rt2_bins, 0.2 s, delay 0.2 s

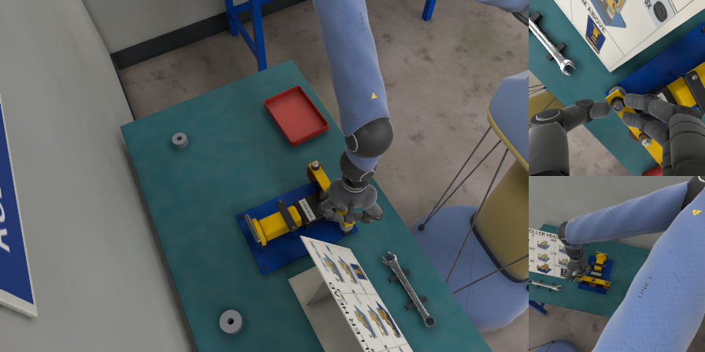R 614 -63 121, 0 0 -100, 81 -59 0, 17, tips 0 -21 158, 15 19 161, -15 19 160. Base. Camera 909 352 1182, -11 -50 -86, -93 35 -8

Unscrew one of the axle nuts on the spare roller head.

0 129 128 128 128 127 56 226 128 128 128 128 128 128 128 128 128 128 128 128
